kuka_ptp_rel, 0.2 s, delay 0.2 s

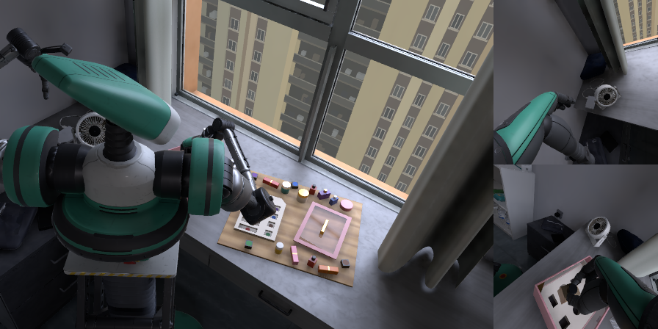R joints 22 33 -20 100 69 -84 -34, 427 -146 962, -18 7 -98, 43 90 -1, 7, tips 15 30 124, 16 60 125, 7 44 65, -10 42 57, -21 41 52. L joints 88 78 -58 124 76 -93 51, 421 301 1268, 0 0 -100, -98 -17 0, 96, tips 15 12 123, 21 -106 124, 4 -106 125, -13 -107 122, -28 -104 102. Torso joints 381. Base. Camera -741 -182 2046, 73 -11 -67, -4 -99 13

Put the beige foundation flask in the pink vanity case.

R: PTP_REL {A1 5.13, A2 -4.49, A3 -2.76, A4 -10.00, A5 -0.02, A6 0.06, A7 -6.34}
R: GRIP(0.0)
L: PTP_REL {A1 0.04, A2 -0.02, A3 0.03, A4 0.09, A5 0.01, A6 -0.08, A7 0.08}
